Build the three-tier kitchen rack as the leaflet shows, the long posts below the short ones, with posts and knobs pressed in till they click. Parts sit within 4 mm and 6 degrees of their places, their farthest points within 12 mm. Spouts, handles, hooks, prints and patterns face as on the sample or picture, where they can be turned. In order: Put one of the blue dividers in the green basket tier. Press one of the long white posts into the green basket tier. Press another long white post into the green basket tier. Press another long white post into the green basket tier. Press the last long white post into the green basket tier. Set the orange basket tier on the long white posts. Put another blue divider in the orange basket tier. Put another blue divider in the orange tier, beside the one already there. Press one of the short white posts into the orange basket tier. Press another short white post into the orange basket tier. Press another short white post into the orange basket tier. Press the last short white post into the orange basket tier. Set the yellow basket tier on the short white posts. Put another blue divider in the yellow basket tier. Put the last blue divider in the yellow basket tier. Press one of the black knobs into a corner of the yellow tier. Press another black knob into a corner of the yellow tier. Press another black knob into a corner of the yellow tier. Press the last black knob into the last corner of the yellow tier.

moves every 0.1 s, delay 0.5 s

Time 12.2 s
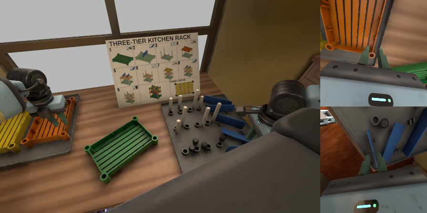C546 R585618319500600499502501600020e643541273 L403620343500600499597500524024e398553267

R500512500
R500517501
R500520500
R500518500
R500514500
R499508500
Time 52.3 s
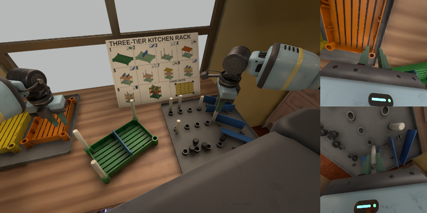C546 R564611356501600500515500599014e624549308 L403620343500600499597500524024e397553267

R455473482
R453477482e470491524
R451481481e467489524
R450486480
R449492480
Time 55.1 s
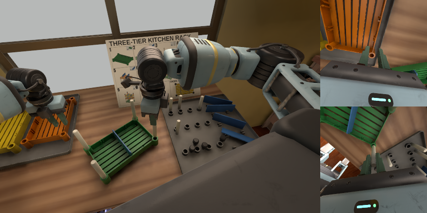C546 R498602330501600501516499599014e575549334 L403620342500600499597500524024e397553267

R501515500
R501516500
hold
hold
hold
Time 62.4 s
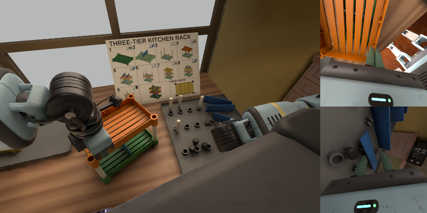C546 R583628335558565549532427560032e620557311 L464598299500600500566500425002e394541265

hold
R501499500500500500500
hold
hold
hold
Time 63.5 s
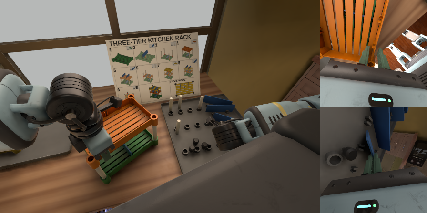C546 R584628336557566549532427561002e621557310 L464599299500600500566500425024e394541265

R458469494494503505500e468480528 L471494508500483500500
R455469493494503505500e461473531 L469496509500482500500
R454470493493503505500e458470528 L468499509500481500500
R453473493492504505500e456465523 L467501509500481500500
R451473493493504505500e454458518 L468499509500481500500
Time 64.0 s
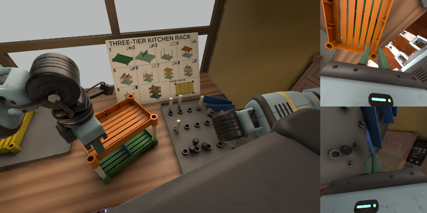C546 R579617335557568546534429562002e620553311 L460589300500600500572500430024e392536262

R451474492493504505500e453455512 L468501509500481500500
R451476492492504506500e455455505 L468505509500481500500
R450476493492504506500e458462501 L468503510500481500500
R449477492492504506500e460470499 L468503509500482500500
R449479492492504506500e461476498 L468505509500482500500
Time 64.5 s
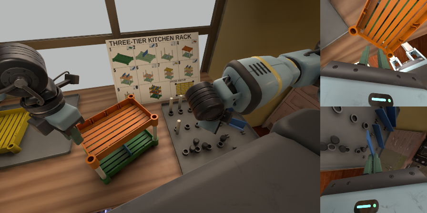C546 R555600332552578534544441567002e600538326 L444587304500600500591500458024e384536254

R448480492492504506500e463484498 L468506509500481500500
R447481492493503506500e464492499 L469505509500481500500
R447483493493503507500e464498499 L469506509500481500500
R447486493492504507500e463500498 L468509509500481500500
R445487492492504507500 L468508510501482500500
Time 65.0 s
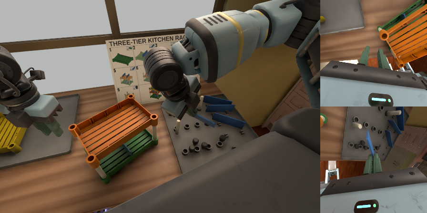C546 R527587328546587519555455570002e575517329 L426589310501600500600499493024e379537248

R444490492492504506500 L468510509500482500500
R444494492492504506500 L468510509500481500500
R444498492492504507500 L468510510500481501500
R445505493492504507500e459515491 L469512509500481501500
R448512494493504506500e460516489 L469513509500481500500
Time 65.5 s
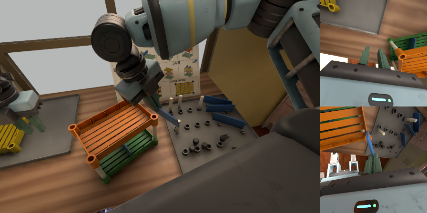C546 R498577324536593503564472571002e555512328 L409592315501600500596499528024e377539244

R460517495495503505500e469517491 L468514509500482500500
R474519497497502503500 L468516509500482500500
R488513499499501502500 L469517510501481500500
R498509500 L470520509500481500500
L472519508500483500500
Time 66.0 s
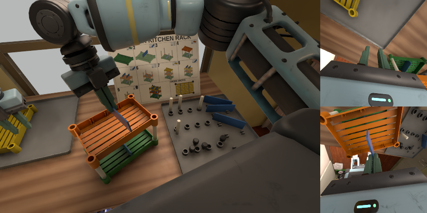C546 R468575319525596486572491569002e532518324 L392598320500600500580500560024e376542244

L475518508500485501500
L479517506500488501500
L483515505500491500500
L484516505500491500500
L484518505500490500500
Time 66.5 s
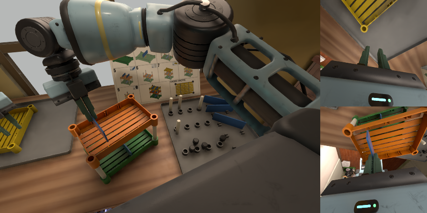C546 R455582318519596480575499567002e522524322 L374607325501600500554499584024e379547248

L489513503500493501500
L495506501500497501500
hold
hold
L500500501
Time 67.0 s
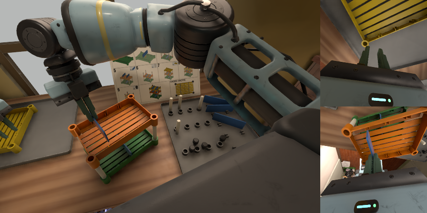C546 R455582318519596480575499567002e522524322 L363617329501600500533500594024e385552256

hold
hold
hold
R499505500
R499510499500500501500
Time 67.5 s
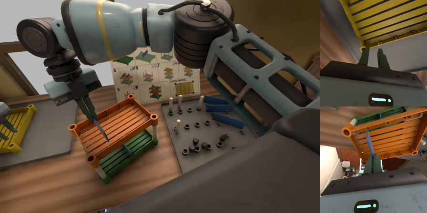C546 R455582318519596480575499567002e522524322 L360620330501600500527500596024e389554259

R499512499
R499511500
R500512500
R500513500
R500512500
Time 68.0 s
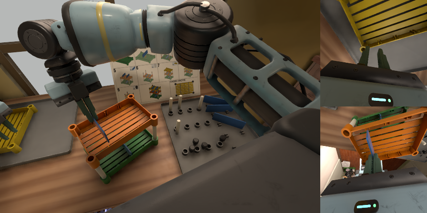C546 R455584318519596480575499567002e522525322 L360620330500600500527500596024e389554259

R500511500
R500507500
hold
hold
hold
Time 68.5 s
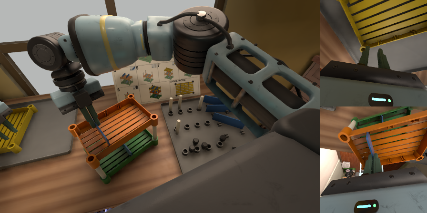C546 R455590318518596480575499567002e522529323 L360620330500600500527500596024e389554259

hold
R500501500 L500500500500496500500
R500500500500500500518 L500499500500492500500
L499498500501488500500
R500498500 L500498500501484500500
R500491499e499493498 L500498500500482500500
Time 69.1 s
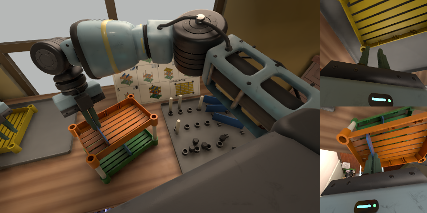C546 R455592318518597481575499567002e522530323 L360620330500600500527500596024e389554259

R501484500e501489498 L500499500500481500500
R508484502e508489502 L500499500500481500500
R517488505500499500500e518491507 L500499499500481500500
R531492509501497501500e532491513 L501498500500482500500
R543495513502496502500e545491516 L500498500500482500500
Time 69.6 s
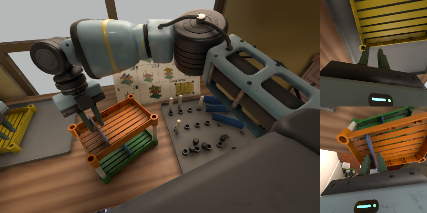C546 R455592317518597481575499567020e522530323 L360620330500600501506499600024e388554258

R550499515502496503500e552494516 L501500500500481500500
R551502515501495503500e553496513 L501500500500481500500
R551504515501495502500e553499509 L500500500500481499500
R551505514502495502500e553501506 L499499500500481499500
R551505514502496502500e553502502 L500499500500482500500
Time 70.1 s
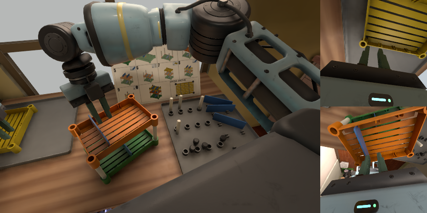C546 R465585320517597483573499569020e530524326 L360619329500600501471500596024e388553258

R551508515501496501500e552506500 L501501499500482500500
R550507515502495502500e551506496 L500498500500481500500
R550509514502495502500e551508493 L500500499500481500500
R550509515502496502500e551509489 L500500500500482500500
R550511515502496502500e549512486 L500500499500482500500
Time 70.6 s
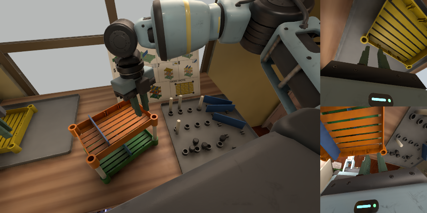C546 R492586328513598487566501575020e559522332 L360618330501600501439500579024e388553258

R549512514502495502500e547513483 L501500500500481500500
R549514514501495502500e546513480 L500501500500481500500
R549515514501496502500 L500501500500481500500
R549516514502496502500 L500500500500481500500
R548517514502496502500 L500500500500482500500
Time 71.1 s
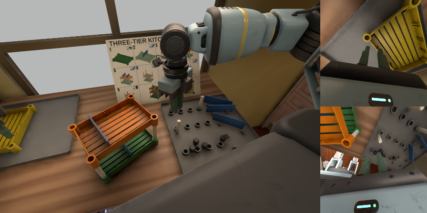C546 R520591336510599492560501580020e588526329 L360618329501600501416500554024e387553257

R547519514502496502500 L500501499500482500500
R546521514502496502500 L500502499500481500500
R544522513502496502500 L499502500500481500500
R537520511502497501500 L500502500500482500500
R529517509501497501500 L501502500500483500500
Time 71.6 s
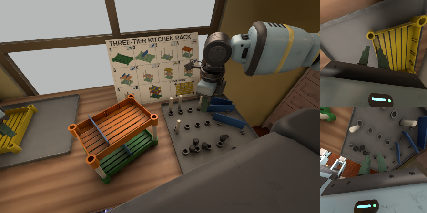C546 R550600344506600495552501586020e617536314 L360618329500600501401500517024e387553257

R524516508501498501500 L500502500500486500500
R521516507501498501500 L499502500500490500500
R519515506
R516514504501499500500
R510508503501499500500
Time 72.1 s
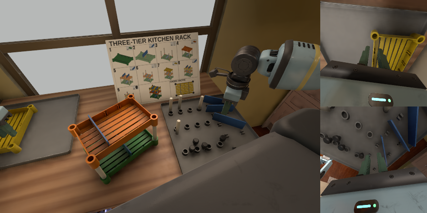C546 R570610350503600498546500589020e627543304 L360619329500600501401500486024e386553257

hold
hold
hold
hold
R500506501
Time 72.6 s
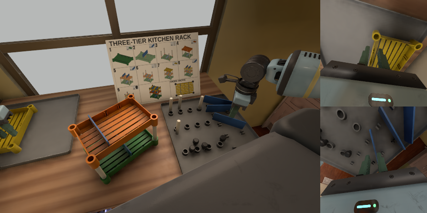C546 R581618353501600499543500590020e631546298 L360620329500600501404500474024e386554257

R499513502500500501500
R499518502
R499520502
R500518501
R500515500501500500500
R500508500
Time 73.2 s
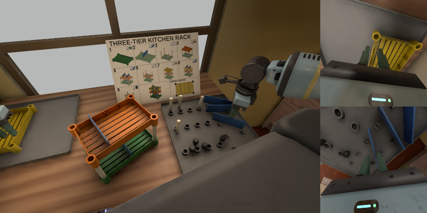C546 R581620354501600500543500590020e631546299 L360620329500600501403500474024e387554257

hold
hold
R500500500500500500480
hold
hold
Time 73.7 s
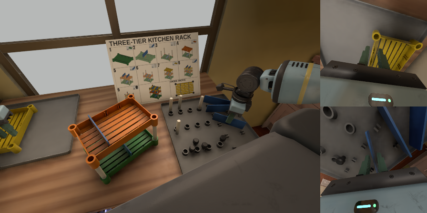C546 R581629354501600500543500590020e630547301 L360620329500600501403500474024e387554257

hold
hold
hold
R500490500
R499481500
R496478499
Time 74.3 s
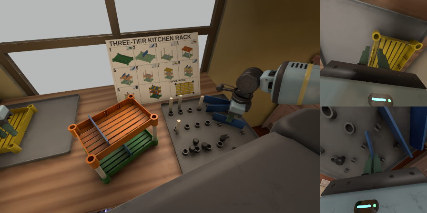C546 R581629354501600500543499590002e630547301 L360620329500600501403500474024e387554257

R490479497500501500500e499493502
R477475495500503500500
R466470494500504500500 L500501500
R458470491499504500500
R454470491499505500500
R453472491499505500500
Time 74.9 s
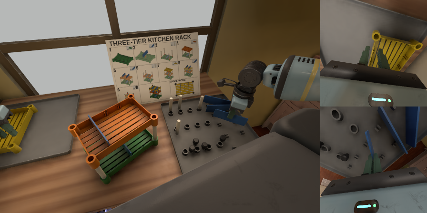C546 R579622354500600500543499590002e631546300 L360620329500600501403500474024e386554257

R452474490500505500500
R451475490500505500500e470482525
R450476491500505500500e467479524
R450477490500506500500
R450478490500506501500
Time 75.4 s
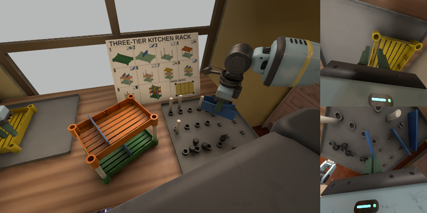C546 R559606350501600500550499586002e624541307 L360620329500600501403500474024e387554257

R450481490499505501500
R449481490500505500500e455483517
R447482490500506500500e453481514
R447484490500506501500
R447487490500506501500
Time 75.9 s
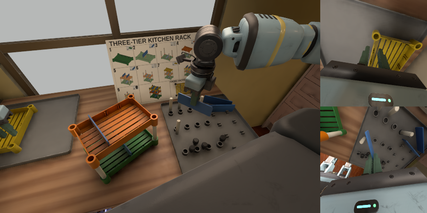C546 R531593345501600501559499581002e607531321 L360620329500600501403500474024e387554257

R447489490500506500500
R447493490500505500500e448492503
R449498490500505501500e450494500
R460505493500504501500e462499499
R474510495500503500500
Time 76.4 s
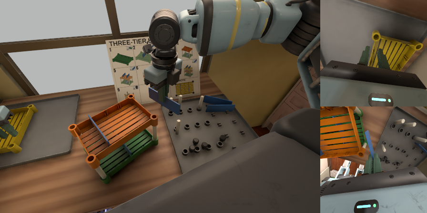C546 R503583339500600500568500574002e582523330 L360620329500600501403500474024e387554257

R489509498
R497505500
hold
hold
hold
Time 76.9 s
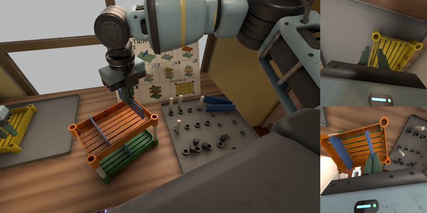C546 R477583334501600500574499567002e554520331 L360620329500600501403500474024e387554257

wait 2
R501506499
R500511499
R500513499501500500500
R500511500
R500512500
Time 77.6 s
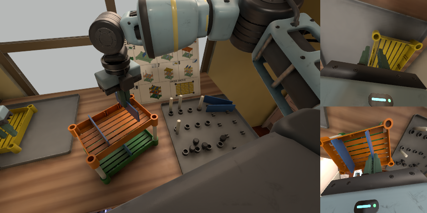C546 R476584334501600500574499567002e553521331 L360620329500600501403500474024e386554257

R500513500
R500513500
R500511500
R500506500
hold
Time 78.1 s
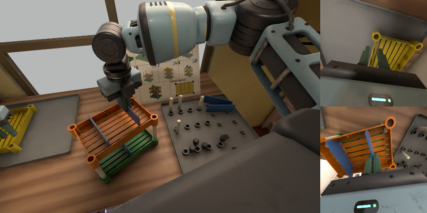C546 R476590334501600501574499567002e553523331 L360620329500600501403500474024e386554257

hold
hold
hold
R500501500500500500518
hold
hold
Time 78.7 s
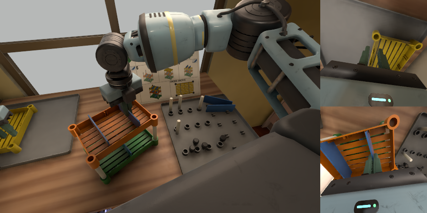C546 R476595334500600501574499567002e552526332 L360620329500600501403500474024e386554257

hold
R500495500500500500512
R501487500
R506478501
R513472502e515484497
R517474503e518485497
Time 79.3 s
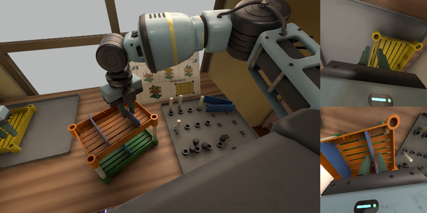C546 R476595334501600501574499567020e552526332 L360620329500600501403500474024e386554256

R518483503e518491498
R523492504e523496499
R532496505
R541503506
R545511507499500500500
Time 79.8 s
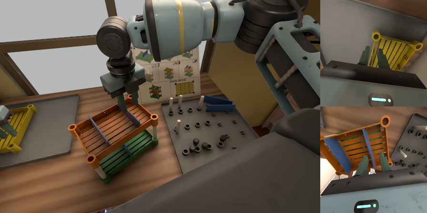C546 R480585334500600501574499567032e556522331 L360620329500600501403500474024e386554256

R545519507
R543525507e540513494
R539530506e536513493
R534533506
R526533504
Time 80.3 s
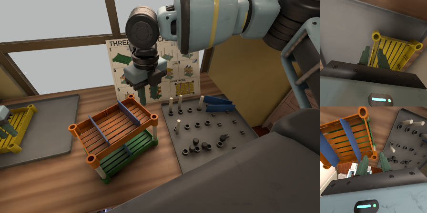C546 R496583337500600501574499567032e571520331 L360620329500600501403500474024e387554257

R517526503
R509521502
R505518501
R502514500
hold
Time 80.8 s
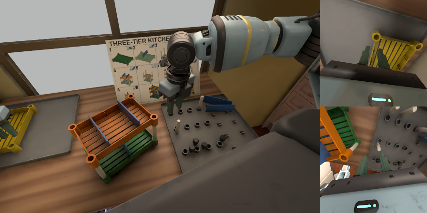C546 R518598341500600500574500567032e592528328 L360620329500600501403500474024e387554257

hold
hold
hold
hold
hold
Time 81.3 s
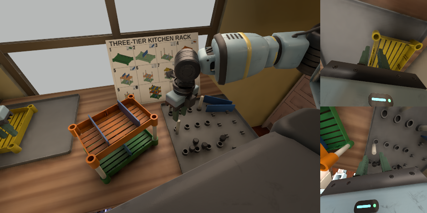C546 R522608341500600500574500567032e596534327 L360620329500600501403500474024e387554257

R500502500
R500509501
R501517501
R500523501e498507502 L500500500
R500526501e495508503
R500525501e496509503
R500521500
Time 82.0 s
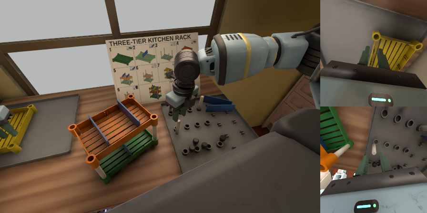C546 R522609341500600500574500567032e596534328 L360620329500600501403500474024e387554257

R500511500
hold
hold
R500500500500500500468
hold
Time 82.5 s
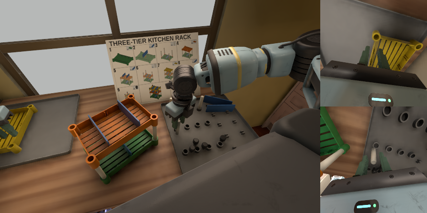C546 R522621341501600500574500567032e594539329 L360620329500600501403500474024e387554257

hold
hold
hold
hold
R500490500
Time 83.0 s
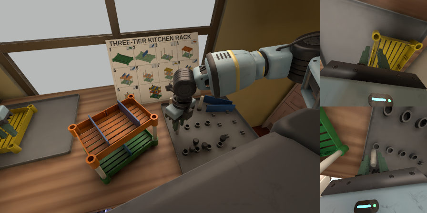C546 R522623341501600500574500567017e593540329 L360620329500600501403500474024e386554257

R500478499
R499464499
R497454499e503479496
R493449497e500474496
R489448496
R484449495
R478451494
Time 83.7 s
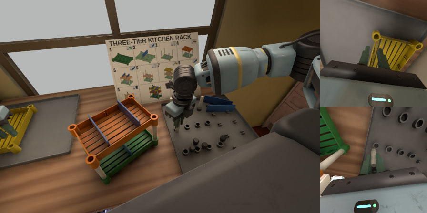C546 R522618341500600500574500567014e594538328 L360620329500600501403500474024e386554256

R471456493
R467462492e469477503
R469471492
R472480493
R474485494
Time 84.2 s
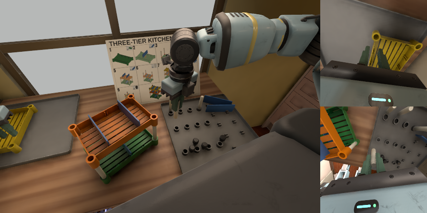C546 R517591340500600500574500567014e593527327 L360620329500600501403500474024e387554257

R473488494
R464490491
R454490489e455490498
R448493488501500500500e449491495
R446497487e448495493
